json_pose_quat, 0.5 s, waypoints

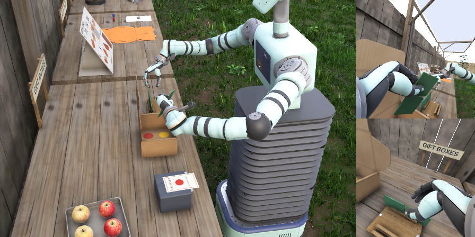R 567 -183 118, 0 52 -85, 100 0 0, 26, tips 12 20 104, 17 59 105, 3 59 105. L 533 102 212, -31 -88 -37, -77 46 -45, 0, tips 13 -31 104, 18 -43 105, 3 -42 105. Base. Camera 696 1411 1008, -13 -82 -56, -99 15 1
{"right": {"position": [0.567, -0.183, 0.118], "rotation": [0.191, -0.678, -0.683, -0.193], "gripper": 0.026, "thumb": [0.012, 0.020, 0.104], "index": [0.017, 0.059, 0.105], "middle": [0.003, 0.059, 0.105]}, "left": {"position": [0.533, 0.102, 0.212], "rotation": [0.364, 0.295, -0.773, 0.428], "gripper": 0.000, "thumb": [0.013, -0.031, 0.104], "index": [0.018, -0.043, 0.105], "middle": [0.003, -0.042, 0.105]}, "base": [0.000, 0.000, 0.000]}

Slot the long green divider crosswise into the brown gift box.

{"right": {"position": [0.586, -0.215, 0.093], "rotation": [0.068, -0.699, -0.709, -0.069], "gripper": 0.027, "thumb": [0.012, 0.019, 0.104], "index": [0.018, 0.058, 0.106], "middle": [0.003, 0.058, 0.105]}, "left": {"position": [0.537, 0.153, 0.217], "rotation": [0.259, 0.226, -0.880, 0.328], "thumb": [0.014, -0.042, 0.101], "index": [0.017, -0.036, 0.103], "middle": [0.003, -0.038, 0.103]}}
